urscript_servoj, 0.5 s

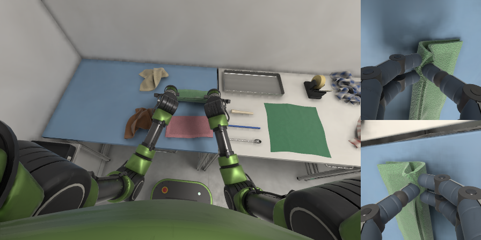R joints -18 1 102 -28 -43 -149, 608 -111 852, 42 -1 -91, -90 6 -42, 0, tips 0 -10 145, 12 5 145, -12 5 146. L joints -18 1 102 -27 -43 -149, 609 101 852, 42 0 -91, 91 4 42, 0, tips 0 10 145, 12 -7 145, -12 -7 146. Torso joints 617. Base. Head 6 63. Camera 96 6 1602, 45 5 -89, 10 -99 0
servoj([-0.3058, 0.0171, 1.7818, -0.4815, -0.7472, -2.6051]) # right
rq_move(255) # right
set_thumb([0.000, -0.010, 0.145]) # right
set_index([0.012, 0.005, 0.145]) # right
set_middle([-0.012, 0.005, 0.146]) # right
servoj([-0.3216, 0.0247, 1.7737, -0.4769, -0.7466, -2.6052]) # left
rq_move(255) # left
set_thumb([0.000, 0.010, 0.145]) # left
set_index([0.012, -0.007, 0.145]) # left
set_middle([-0.012, -0.007, 0.146]) # left
set_torso([0.617])
set_base([0.000, 0.000, 0.0000])
set_head([0.1009, 1.0997])

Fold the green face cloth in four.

servoj([-0.3428, -0.0965, 1.8054, -0.6625, -0.6176, -2.4174]) # right
set_thumb([0.000, 0.021, 0.126]) # right
set_index([0.012, -0.017, 0.133]) # right
set_middle([-0.012, -0.018, 0.132]) # right
servoj([-0.3553, -0.0874, 1.7997, -0.6398, -0.6222, -2.4284]) # left
set_thumb([0.000, -0.021, 0.125]) # left
set_index([0.012, 0.015, 0.133]) # left
set_middle([-0.012, 0.017, 0.132]) # left
set_base([0.000, 0.000, -0.0003])
set_head([0.1029, 1.0995])
